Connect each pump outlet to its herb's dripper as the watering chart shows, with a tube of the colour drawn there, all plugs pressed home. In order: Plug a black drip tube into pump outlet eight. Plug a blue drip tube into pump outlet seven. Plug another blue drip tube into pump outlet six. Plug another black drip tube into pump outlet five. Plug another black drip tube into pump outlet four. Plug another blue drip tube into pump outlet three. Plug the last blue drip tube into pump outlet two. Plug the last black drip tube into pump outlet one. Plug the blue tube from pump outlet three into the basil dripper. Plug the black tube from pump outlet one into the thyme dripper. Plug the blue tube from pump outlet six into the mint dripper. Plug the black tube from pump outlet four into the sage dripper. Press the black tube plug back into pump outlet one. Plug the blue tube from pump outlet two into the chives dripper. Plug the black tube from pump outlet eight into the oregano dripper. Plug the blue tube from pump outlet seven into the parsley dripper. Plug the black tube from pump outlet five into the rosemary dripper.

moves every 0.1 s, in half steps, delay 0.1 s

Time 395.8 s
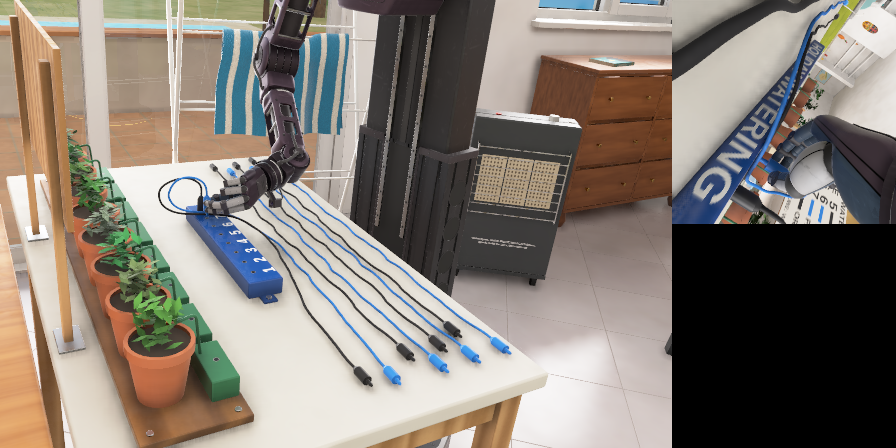C524 R451620532405520476525499403009t513528604i520549605m506549605r491537547l481535542e472566614

R500506498502502500500
R500506498
R502506498
R502506498
hold
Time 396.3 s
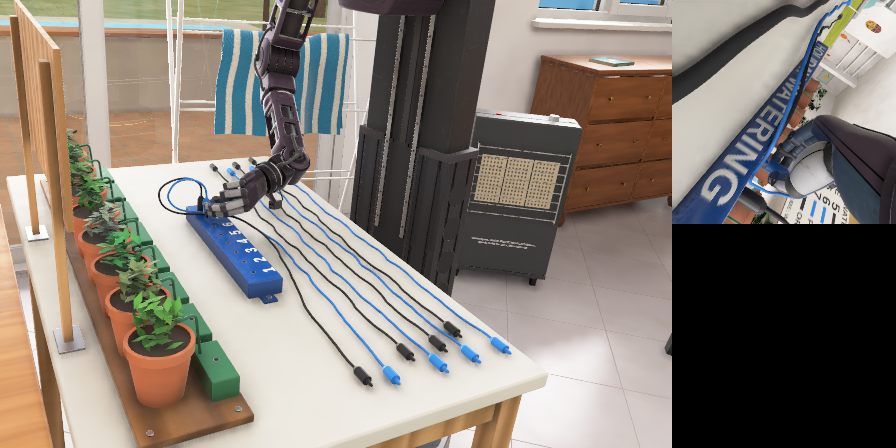C524 R451622533405520477524500403009t512528604i520549605m506549605r491537547l481535542e473566613

Rt502514495
Rt503517494i498491497m499492496
Rt503519493i498490496m499491495
Rt503521491i498489495m499490494
Rt502515495i499492497m499493497
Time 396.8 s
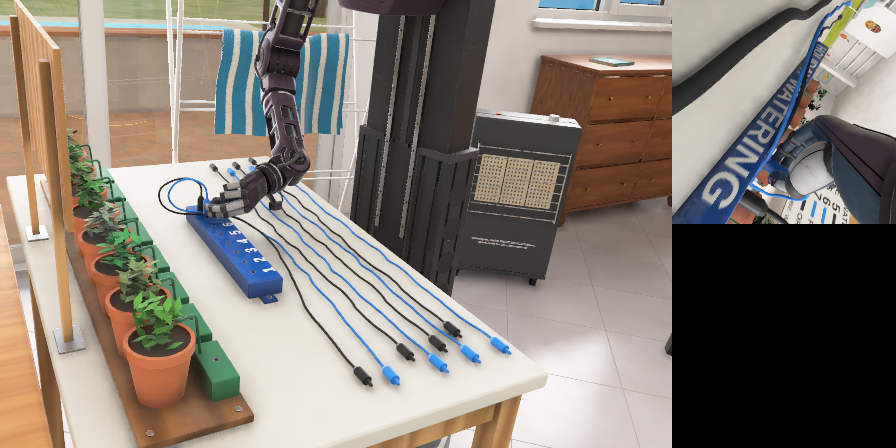C524 R451622533405520477524500403009t513528604i519549605m505549605r491537547l481535542e473566613

Rt503522491i498489495m499490495
Rt504530485i498484493m499486493
R502502498
R500504500502500498500t505533483i497482492m500484491
R500506500502500496500t506536480i493481491m500482490
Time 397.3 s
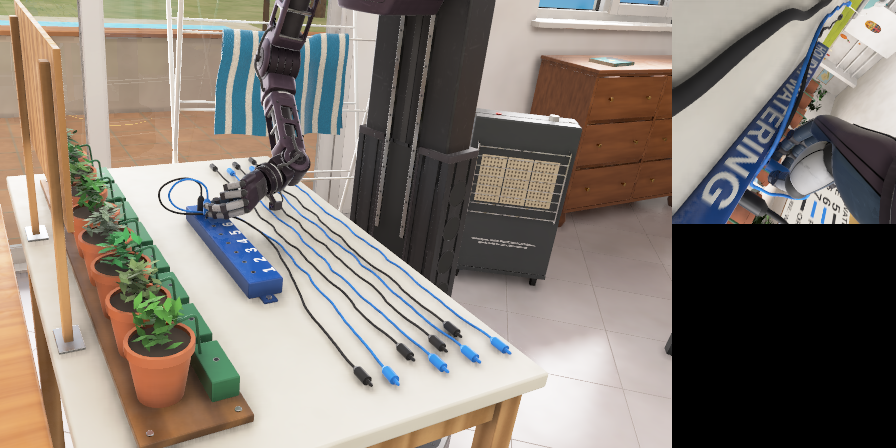C524 R451622532405521476524500403008t512528604i523548605m504549605r491537547l481535542e473566613

R498506500502500494500t508538477i495480490m500481488
R500506498500500494500t508540474i499478489m501481488
R500508498502500494500t508538477i497479490m500482489
Rt507536479i497481490m499483490
R498506500t506533482i497482492m498484492
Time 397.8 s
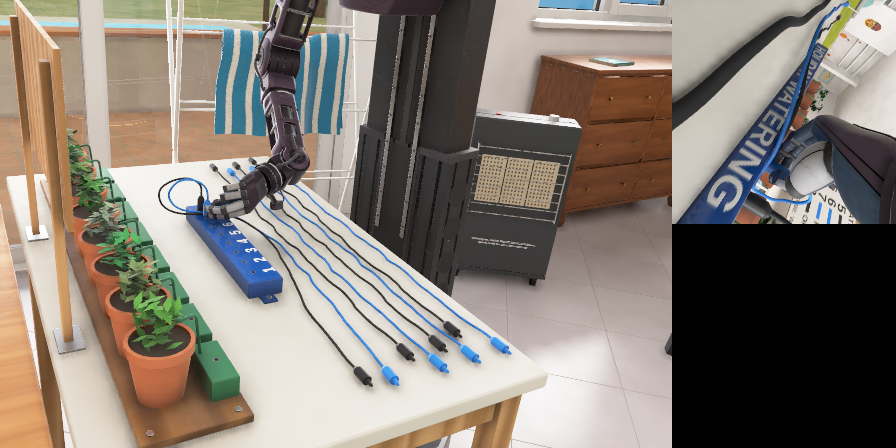C524 R451623533406525477524500403007t512529604i519548605m506548604r491537547l481535542e473566614

Rt506531484i498484492m499486492
Rt506529485i499485493m499487493
Rt506527488i499486494m497488494
Rt506526488m497489494
Rt506525489i497487495
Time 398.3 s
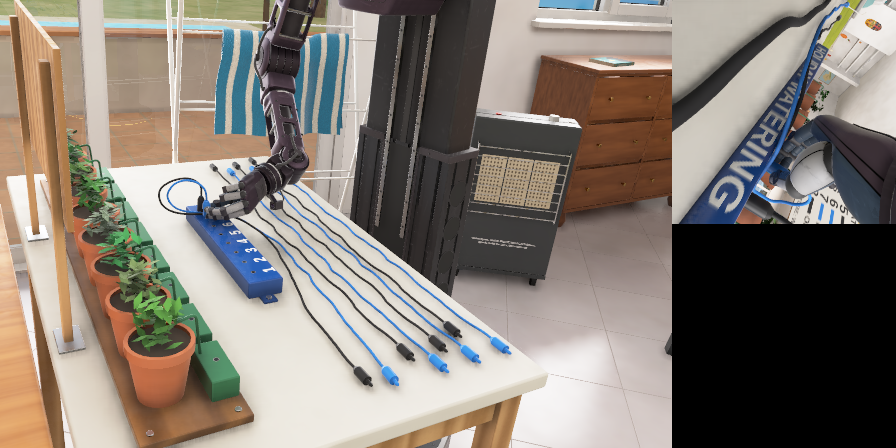C524 R451623533406525477524500403007t511528604i520548605m506548605r491537547l481535542e472566614

Rt506522491i498489495m499490495
R500502498t502509497i500495498m501496498
R500500498t500499500i501500500m502500500
Rt500497500i501502500m501503500
R500500498500500498500t500496500i500504500m500505500
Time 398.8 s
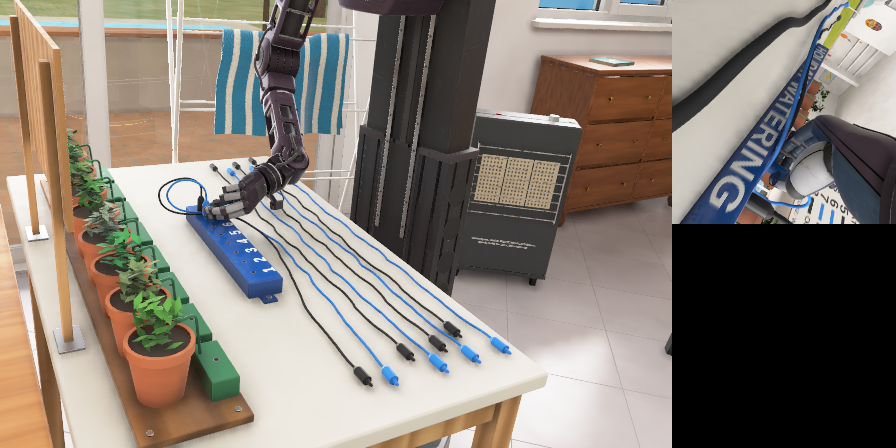C524 R451624533406526477524500403010t511527604i519549605m505549605r491537547l481535542e472566614

R498496500504500488500t501496500i500506500m500506500r500498502l500499503e484494512
R498490500508500474500t501498500m500504500r500499502l500499502
R498486498510500464500i500502500r500499504l501498505
R500484498510500460500t501501500r500499503l501499502
R498484498508500460500r501498504l501498503
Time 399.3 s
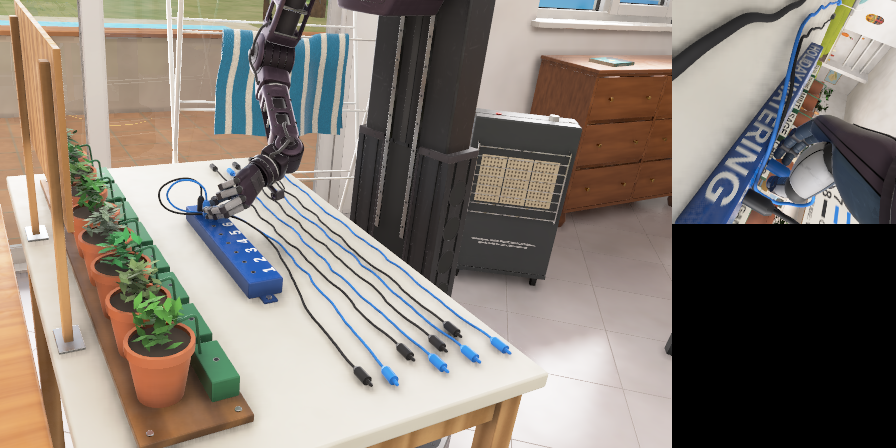C524 R451623533411541479524501403020t512523604i520555605m506555605r491535549l481534545e469564618

R498484498508500460500l501499502
R496486498510500460500r500499503
R496486498510498462500e446472502
R496486498510498462500l500500501e442470498
R496488498510500460500r500500501e444468494
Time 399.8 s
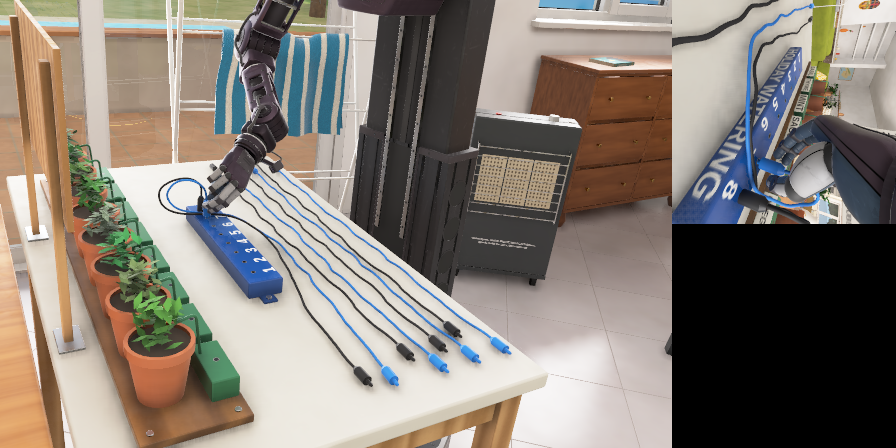C524 R451620533431570483525501403019t512524604i520555605m506555605r492533554l482532548e459559621

R496490498510502460500r500501501e446468492
R496492500510500460500l500501501
R496494498510500460500
R494496498510500460500
R496498498510500466500
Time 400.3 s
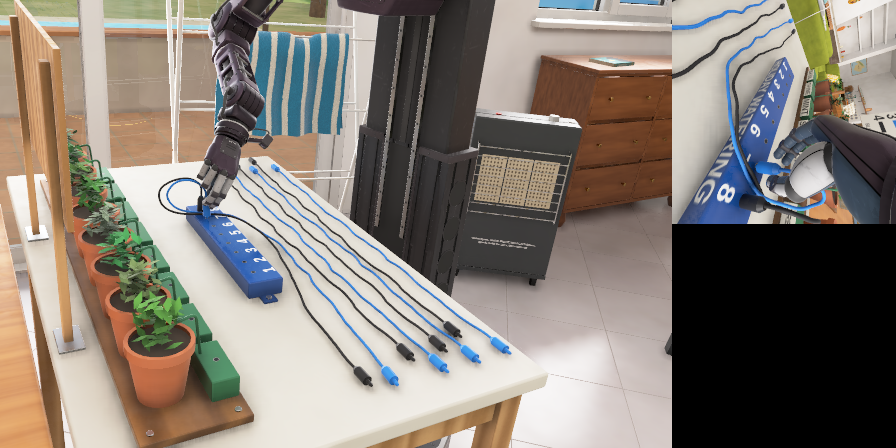C524 R450618533461592490525500403019t512524604i520555605m506555605r492534555l482533550e443549618

R496498498506500474500
R498498498504500484500
hold
hold
hold
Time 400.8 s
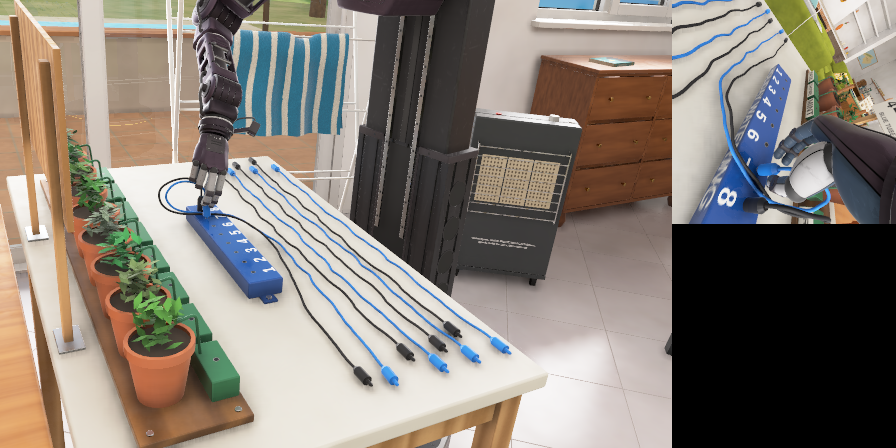C524 R450618533476597494525500403019t512524604i520555605m506555605r492534555l482533550e439546616

R502500500t500503500i500497500m500497500
R500502502t500504500i500495500m500496500
Rt500504500m500496500
Rt500504500i500495500m500496500
Rt500504500m500496500
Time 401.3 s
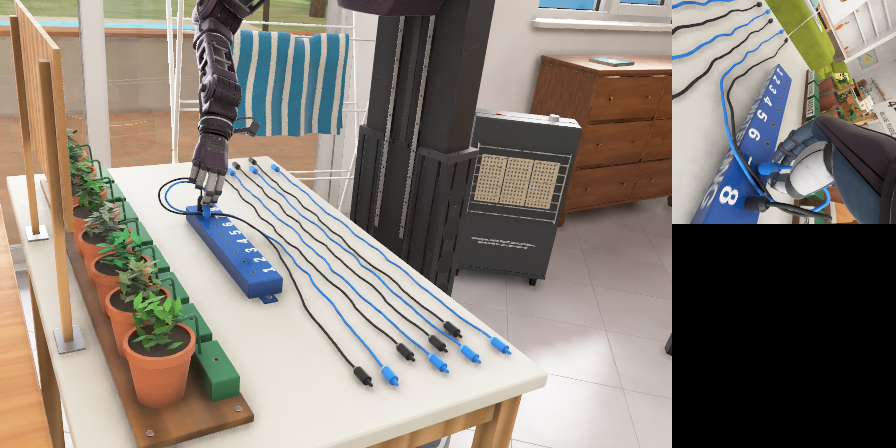C524 R450618533476597494525500403011t513528604i520551605m506551605r492534555l482533550e439546616

R504502498t500503499i500498499m500498499
Rt501507498i499496499m499497499r500500499l500500499
R504504498t501508498i499495499m499496499r500500498l500500498
R504508500t501508498i499495499
R504512500t501509497i499495498m500496498r500500498l501500498
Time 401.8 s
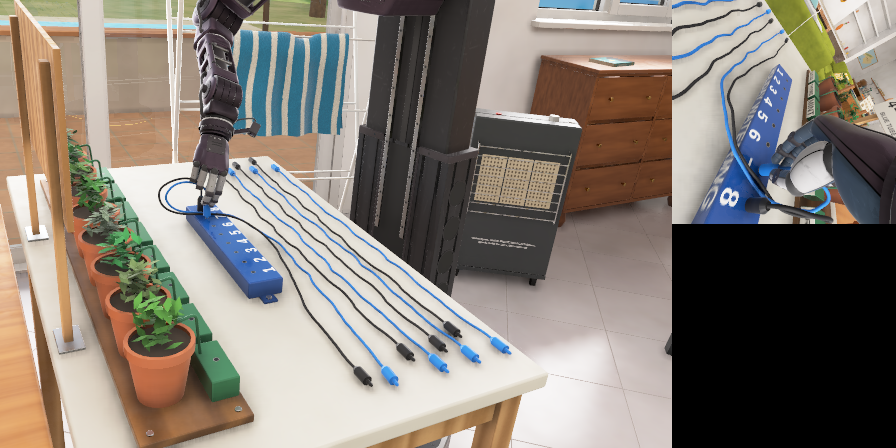C524 R450618533476597494525500403004t513531604i519547605m505548605r492534554l482533549e439546616

R502514502t501511497i499494498m500495498r500500498
R500516502t502512496m500494497
R500518502t502513495i499493497m500493497l500501499
R502518500t503514495m500492497r500501499
Rt503515494i499493497r500501498l500501499
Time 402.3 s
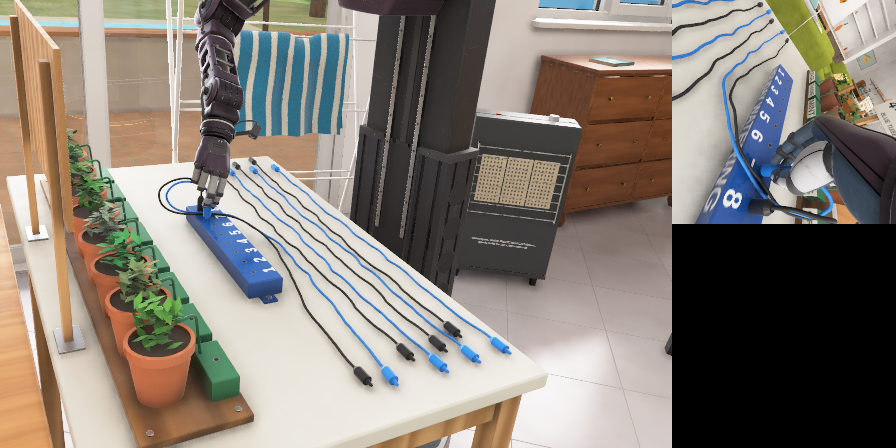C524 R451620533476597494525500403003t511532604i520545605m505550605r492534552l482534547e440547616

R500510498t503515494i499493497m500491496l500500499
Rt503516493i498493497m500490495r500500498l500500498
R498508500t504517493i498493497m500489495
Rt504518493i498492497r500501498
Rt504519492m499488494l500501499
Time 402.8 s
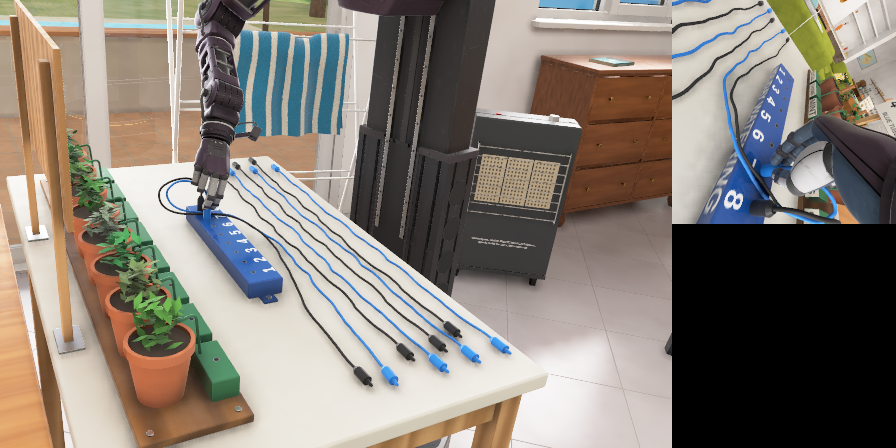C524 R451620533476597494525500403002t511533603i520545604m505550606r492535549l482534545e440547615

R500508502t504520491i498491496
Rt504519492r500500499l500501499
Rt504517493i498493497m500488495
Rt504515494i498494498m500489495
Rt504513495i498496499m500490496
R500504500t503504498i500502500m500496497r500499503l501498502
R502502500t502494501i501509501m501502499l501497504
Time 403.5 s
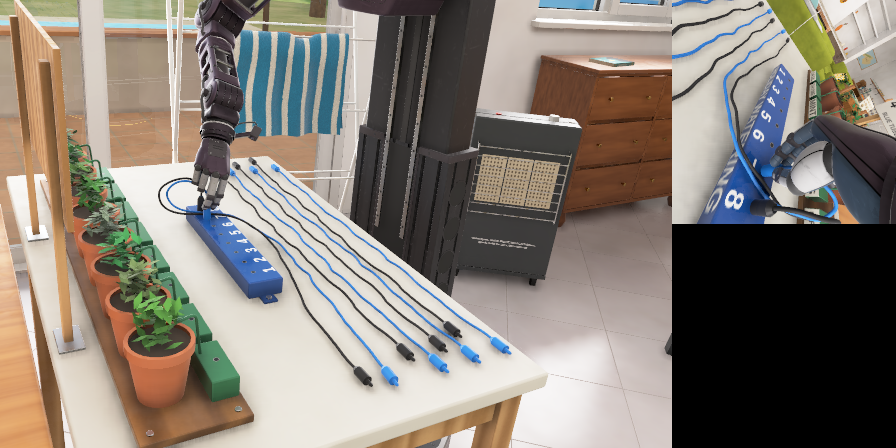C524 R451620533476597494525500403001t511533603i520544604m505550606r492536548l482535543e440547616

R502500498t502490501i501511501m501504499r500499506l500499503
R510492500t502490502i501511501m501505500r500499506l500500503
R524482504i499506500r500499505l500500502
R538468514502496500500t500498500i499501500m500501500r500500504
R550452522502486498500r500500501l500500501
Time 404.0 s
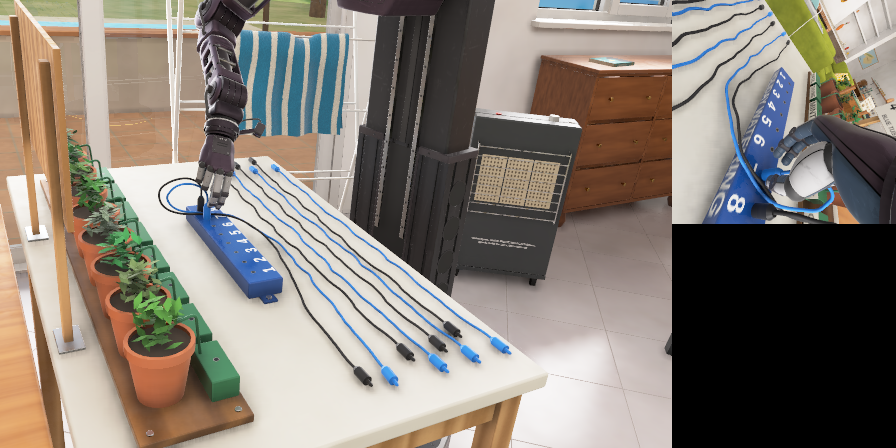C524 R455617535476597494526501403020t513523605i520556605m506556605r492534556l482533548e440547618

R546440532504476498500l500500502
R532434542506466498500
R516444550508462496500r500500499
R508462558508460496500
R502482560508460496500
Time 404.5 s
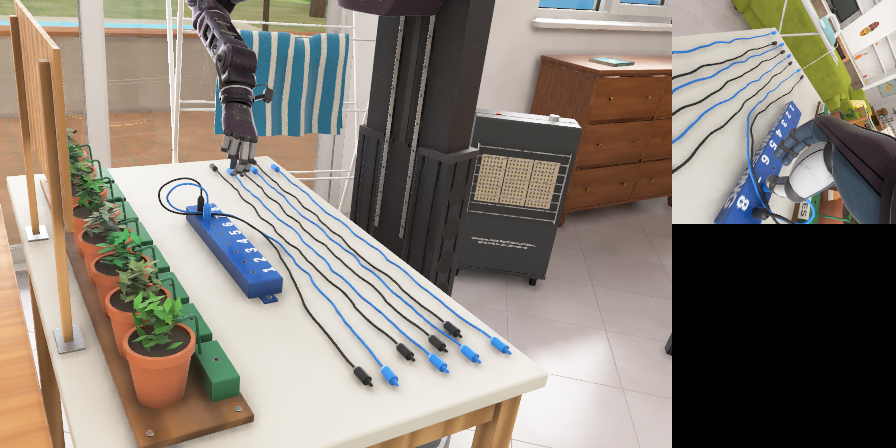C524 R462603546480598493551504414019t513524604i520555605m506555605r492534556l482533550e432534624

R502494556510460496500
R500502550510462496500
R498504548508462496500
R498506544508462496500
R498506544510462496500
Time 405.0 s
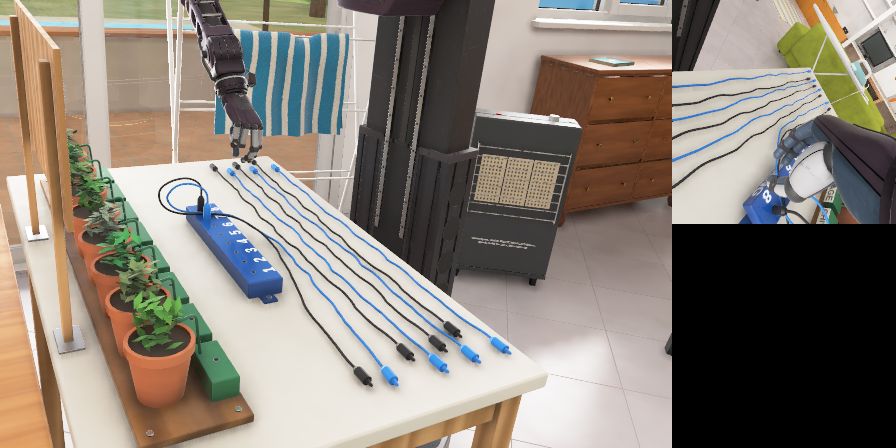C524 R462603559485599494577508437019t513524604i520555605m506555605r492534555l482533550e427522626

R496508542510462496500
R496508540510460496500e486476488
R496508540510460496500e488480488
R496506538510462496500
R496508540510462496500
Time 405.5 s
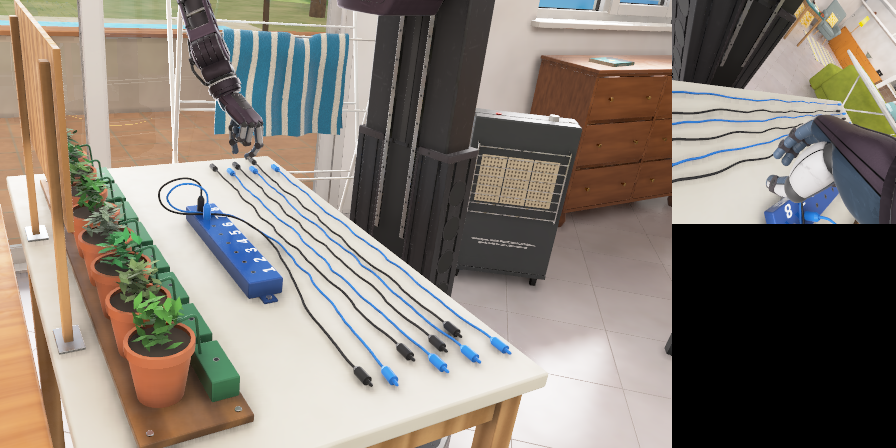C524 R461605570490599498594509466019t513524604i520555605m506555605r492534555l482533550e424517623

R496508540510462494500
R494508540510462494500
R494508542508462494500
R492508546510462496500
R492510548510462494500
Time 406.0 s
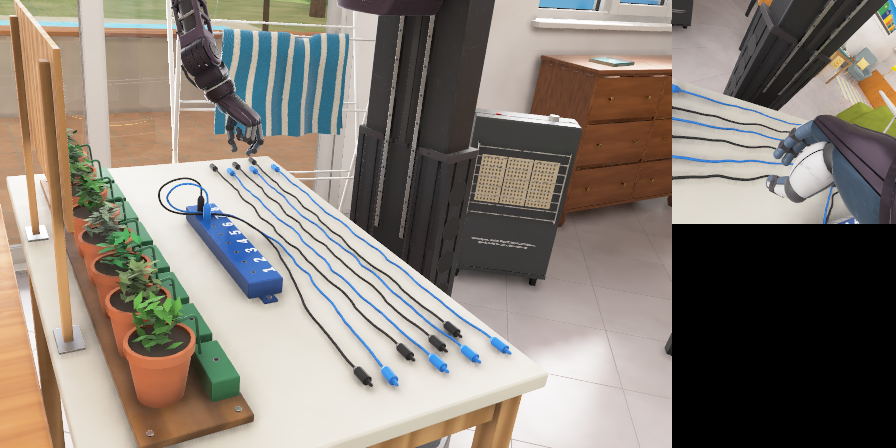C524 R459607581495600503600505500019t513524604i520555605m506555605r492534555l482533550e423517622

R490512550510462494500
R490516556510462494500
R486522562510460494500
R483530568510462494500e500506494
R481538570508464496500
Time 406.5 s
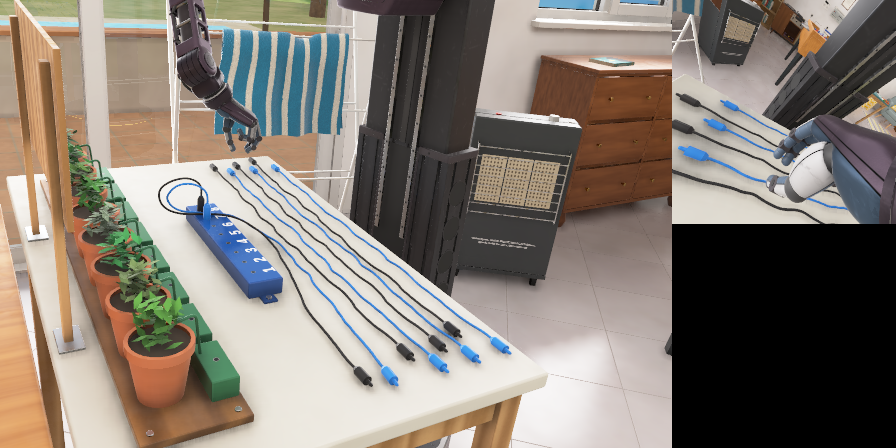C524 R456611595498600509595499530019t513524604i520555605m506555605r492534555l482533550e424518622

R483544564508470496500
R488544550506478496500
R490540534504486498500
R494528520
R498512508
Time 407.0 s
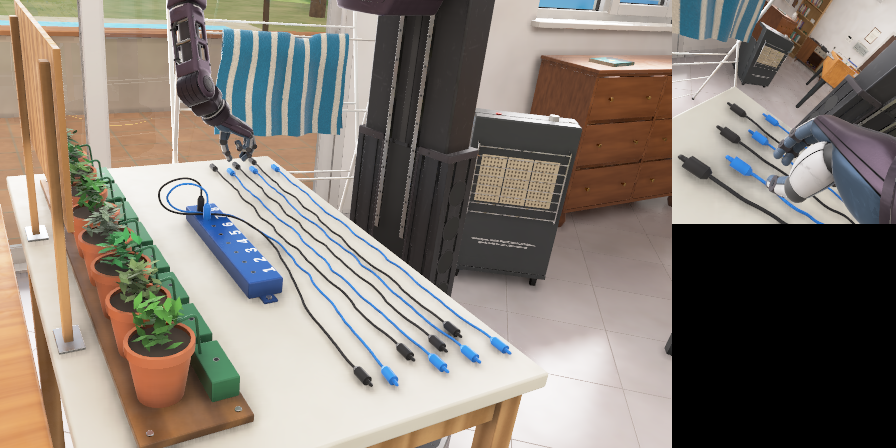C524 R452622608499599513587494549019t513524604i520555605m506555605r492534555l482533550e425523620

hold
hold
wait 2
R496508510
R490518522502498500500
R486526530
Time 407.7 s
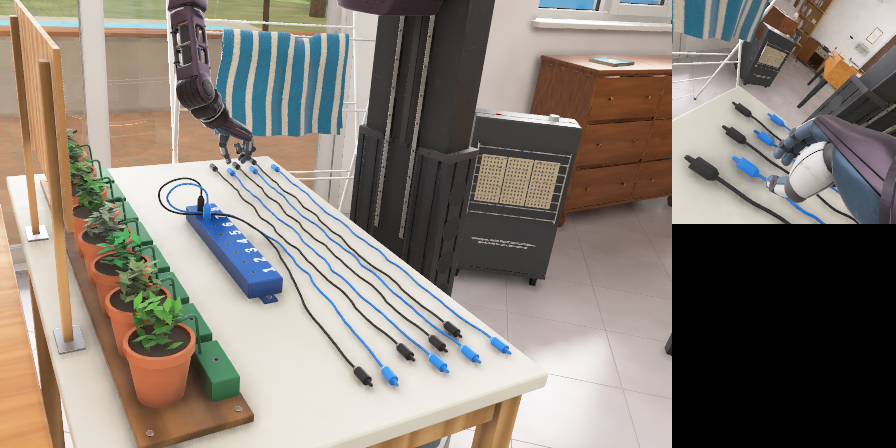C524 R451623610499599513587494549019t513524604i520555605m506555605r492534555l482533550e425524620

R486532528502498502500
R490534518
R496532508
R500524502
R502516498
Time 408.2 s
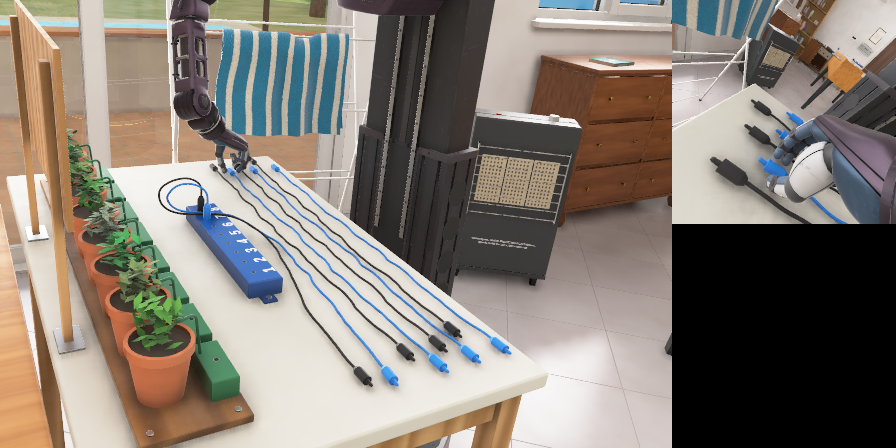C524 R449632615498599515587494550019t513524604i520555605m506555605r492534555l482533550e428529618

R502508500
hold
Rt500504499i500497499m500498499
Rt501511497i499494498m499494498r500500498l500500498
Rt502519494i499491497m499491497l501500498
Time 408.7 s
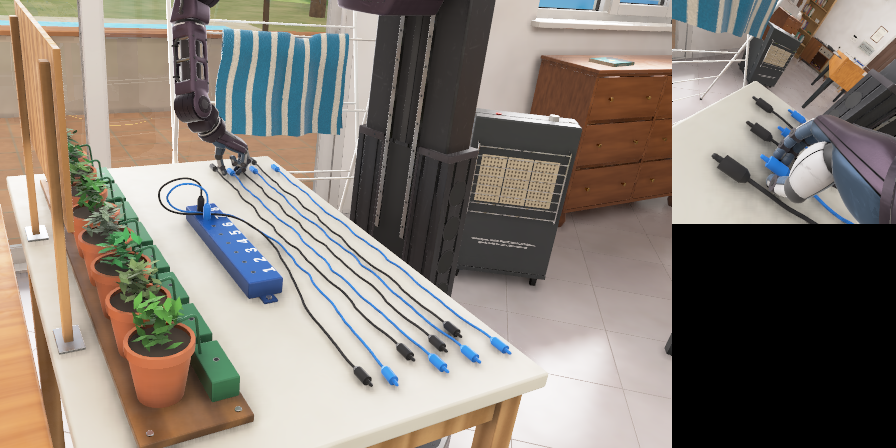C524 R448632615498599514587495550015t513526603i520552604m505553604r492534555l482533550e428530618

Rt503528487i498487495m499487494r500500497
Rt505535479i497481492m499483491l501500498
R502502498i497481491r500500498
Ri499479491m498482491r500500498l500500498
Rt504534479r500500498l500500498
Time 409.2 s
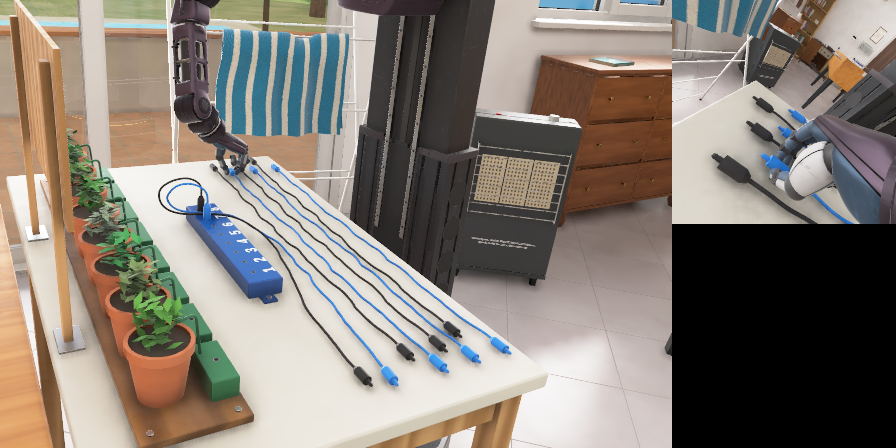C524 R449633615498599514587494550008t515530602i521550604m508551603r492534552l483533547e428530618

Ri495482492r500500498
R500498498t503532481i497483492m496484491r500500498l500501498
R502494496t503529484i499484493m497485492r500500498
R502484496t503527486m498487494
R504472496t502521491i501488496m499491496r499501498l500501499
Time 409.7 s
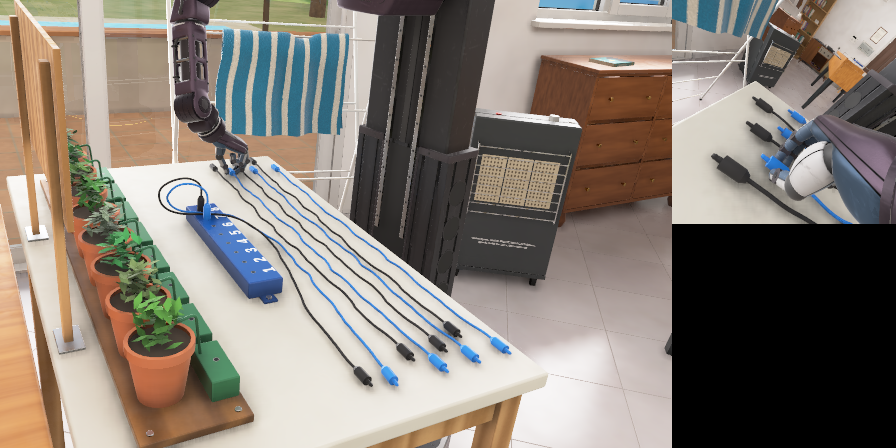C524 R449631615498599514587494550008t514530603i517550604m508550604r492533549l482534544e428529619

R504460496t501516494i501491497m497493497l500501499e488470512
R504454494t500515494i501491497
R504452494t500515494i499493497m499494497r500501499l500501499
R504454492t500514495
R504466494t501518492i499491496m500492496r500501500
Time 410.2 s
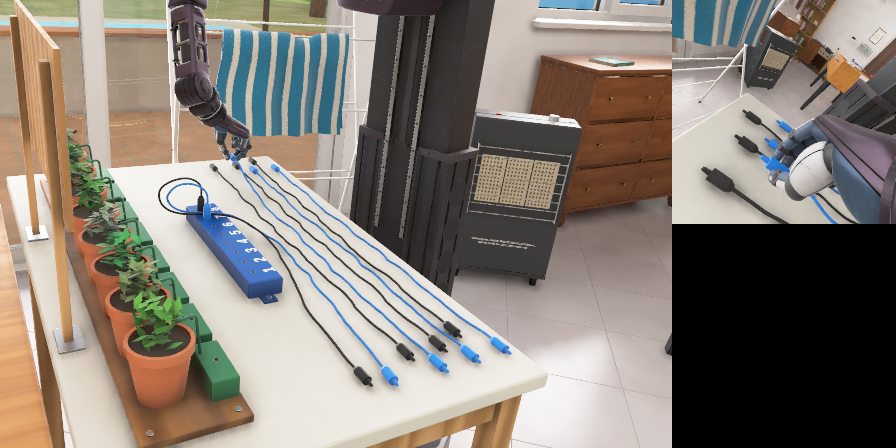C524 R449621613498599514587495550009t513529603i519550604m505551604r492535547l482535543e425521623

Rt502519492m500491496r500501500
Rt502522490i498490496m500490495
Rt503524489i498489496m499489495
Rt503526488i498487495m499487494
Ri498486495
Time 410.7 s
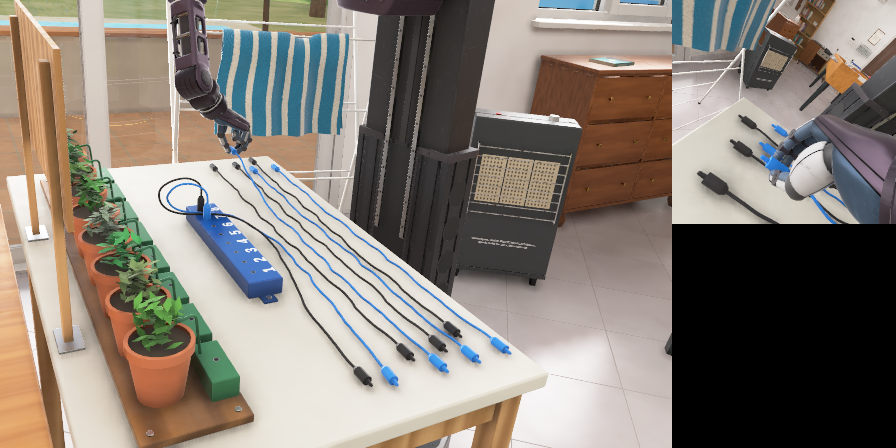C524 R449619613498599514587494550008t513530603i520550604m505551604r492536547l482536543e425520624

R502494498m499486494
R502472494496502500500t503527487m499486493
R502444486492504502500
R502416478488508506500
R500398470484512508500t504530484i498484493m497485492
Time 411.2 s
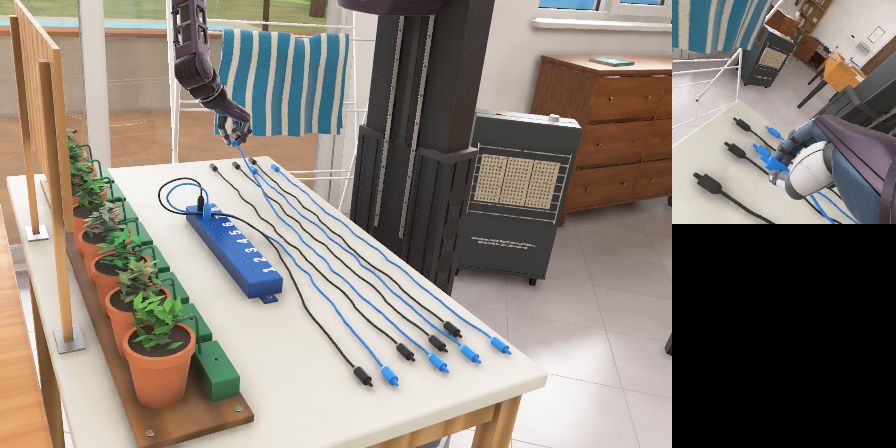C524 R449609611497599510588498547008t513530603i519550605m508550604r492536547l482536543e425513630

R500398452478514508500t504533482i497483492m497483491
R499410436476516508500t505535479i497482491m497482490
R499432418472518510500t505534480i498481491m500483491
R499454408470520510500t504535478i502478489
R501476408468522510500t501535478
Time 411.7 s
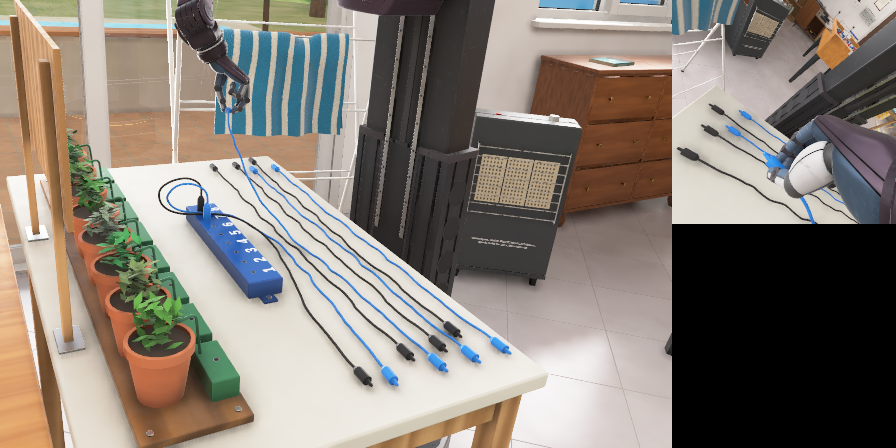C524 R449590596489599491593513535007t516530603i517551605m505548604r492536547l482536543e428503640

R503490416468522510500t500533480i498480490m499486491
R505498426466522510500t500531483i497483492m499487492
R507500434466522510500t500528486i497485494m499487493
R508502440466524510500t500526487i498486494m499488493e500502498
R508502444466524510500t500525488i498487495
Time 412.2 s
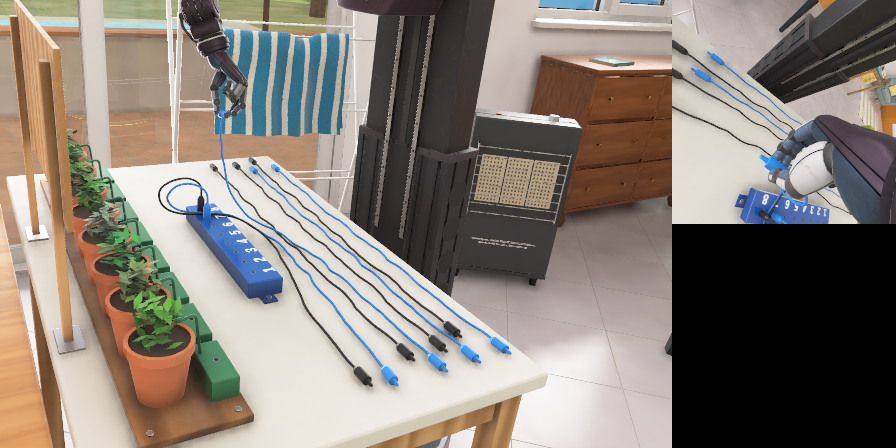C524 R449587576477592468595528511008t514530603i520550605m507550604r492536547l482536543e428504639

R508502448468524508500t501524489m498488494
R508504450468524508500i498488495
R508504452468524508500t503524489i497489496m497486493
R510502454468524508500
R512502458470524508500
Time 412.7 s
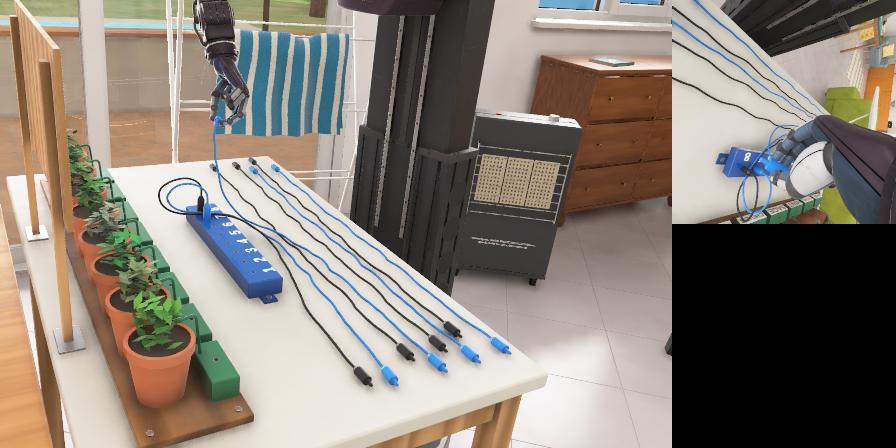C524 R449588563462578451592534482008t512530603i520549605m504551605r492536547l482536543e428507638

R512502462472524506500t504526487i498487494
R512504462472524506500
R510504460472526508500
R510504458472528508500t504528486i498486494
R510504458472530508500t504529484i497485493m502486492
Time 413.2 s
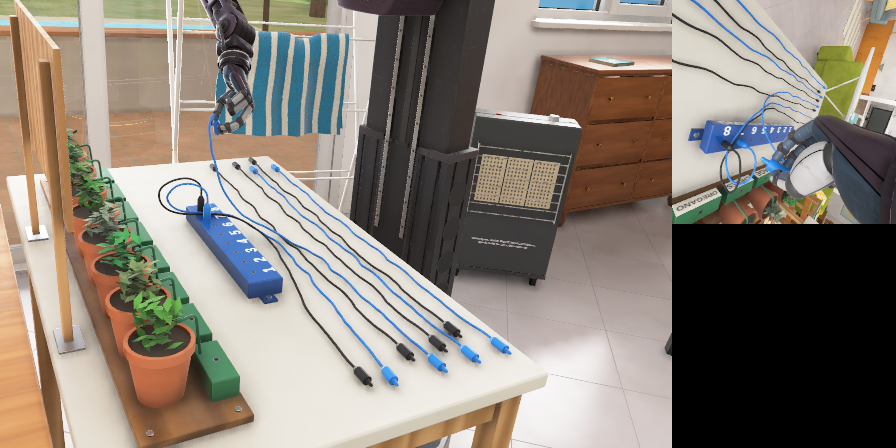C524 R451588553446563444584531455008t512530603i520549605m502550604r492536547l482536543e431517639

R510508458472530508500t505530484
R510510458472530508500
R512514456472532508500i498484493m500485492
R512516456474532508500
R512522456474532510500i499483492e558580474
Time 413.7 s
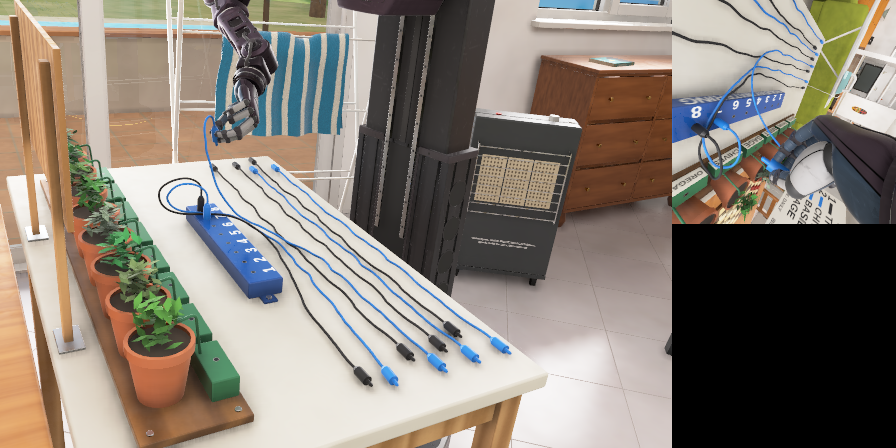C524 R453590543429546447567522429007t512530603i517550605m500549604r492536547l482536543e441535637

R510526456476532510500t504533481i500481491
R510532454476532510500i500480491
R510538456476534510500i499481491
R510548456478534510500t503532481
R510556460478532510500t502532482i497482492
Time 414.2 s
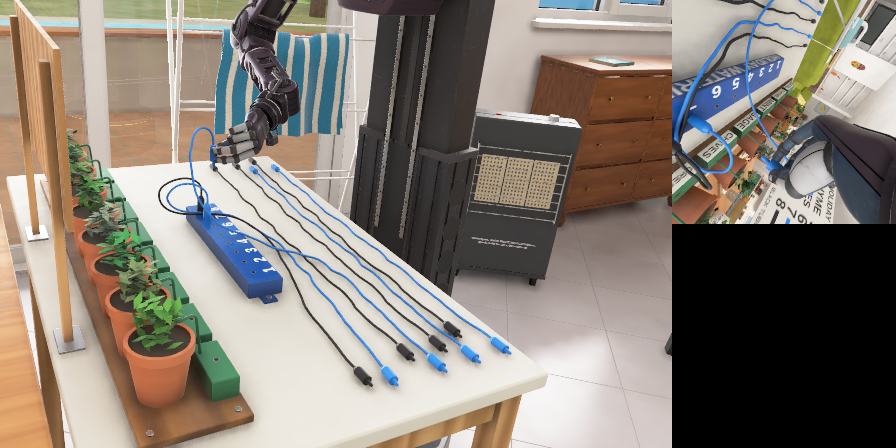C524 R454598531411529464539507408000t513549595i520539601m503539599r492536547l482536543e461558626

R508558464482528510500t503509496i497495499m502496499
R506556470486522508500t499474515i502513507m501513508r500498506l501498505
R504548476492512504500m501513508
R502540482
R502524490t498473513r500500502
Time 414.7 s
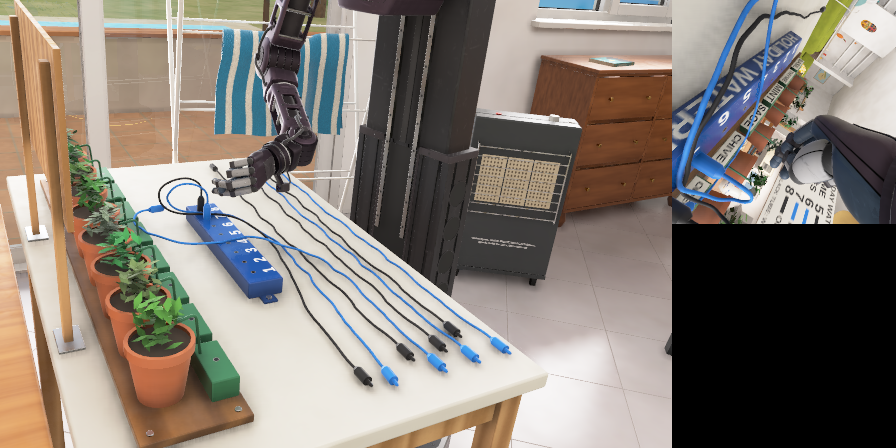C524 R455610525405520476524499403000t514555593i520541603m504540602r492534553l482533547e473567613

Ri501507502r500500502l500500501
Rl500500501
Rt498474511i501508501r500500502l500500501
R502500498500500500500i502508501l500500501
Rt497474512m500508503l500500501
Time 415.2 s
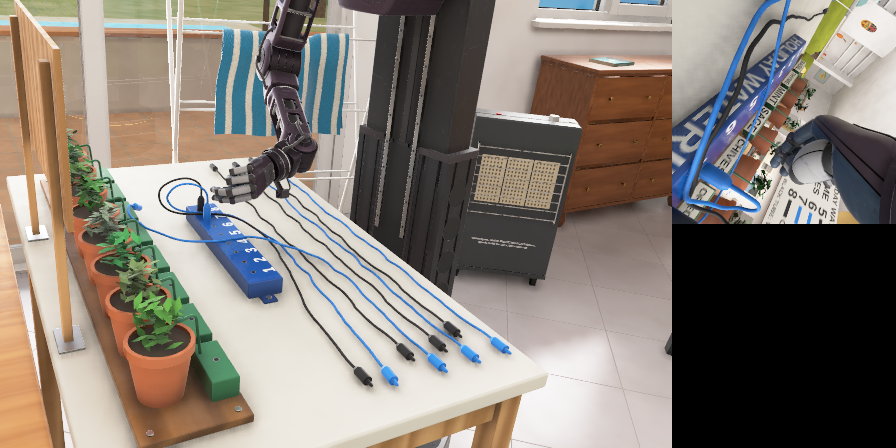C524 R455611524405520476525499403000t514555594i520541602m504541602r492534555l482533549e474567613

Ri503509502
Rt497474512m500508503
Rt497479507i502506501
Ri500502501l500499501
Rt499497500i499500501m501500500
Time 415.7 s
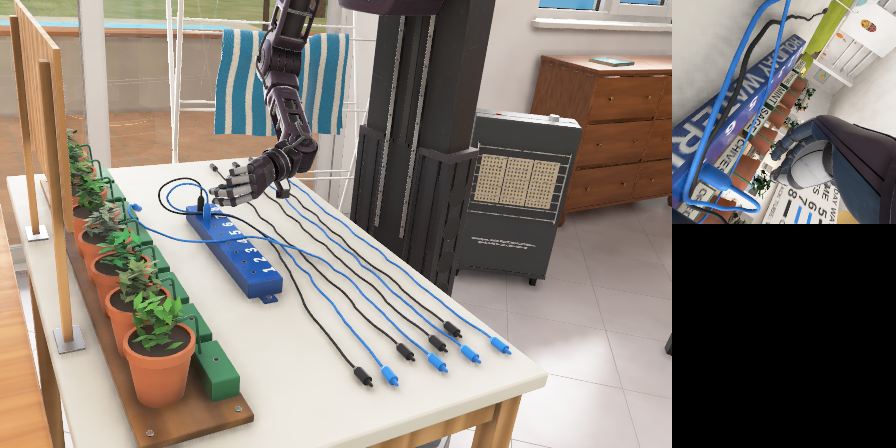C524 R455611524405520476525498403008t511530606i523550604m504549605r492534555l482533549e474567612

Rt500499500
Rt501501500
Ri499499500
Rt501501499
R500496500t501494499i499506500m500506500
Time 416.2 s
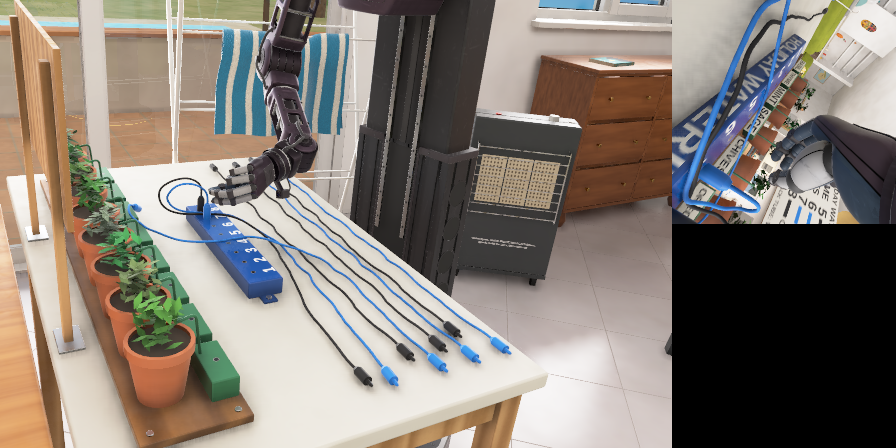C524 R455611524405520476525498403008t511529606i521550605m505549605r492534555l482532550e474567612

R496478504t501494499i499506500
R490456510502500500500t501495500
R478434516510498500500
R464424522518494498500
R446432530526492498500e432458549
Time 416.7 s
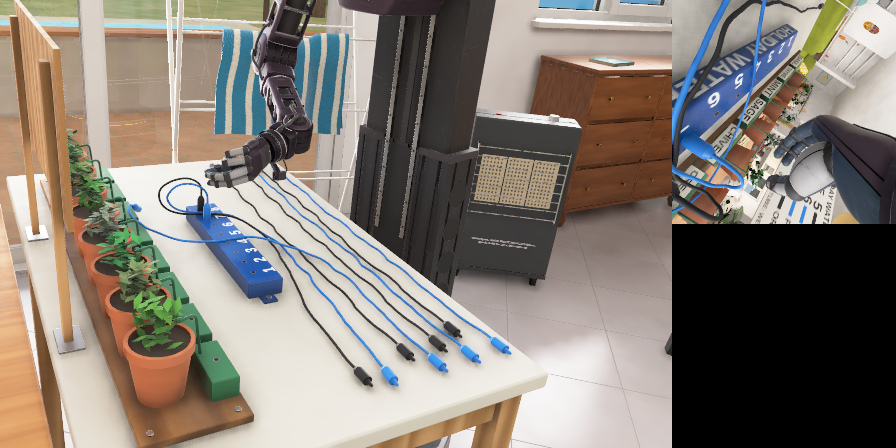C524 R451600528406523475526505404019t512523605i520555605m505555605r492534555l482532550e468563621

R434450533532490498500
R434472533534488496500
R440490532536488494500
R446498530536488494500
R450502530536488494500
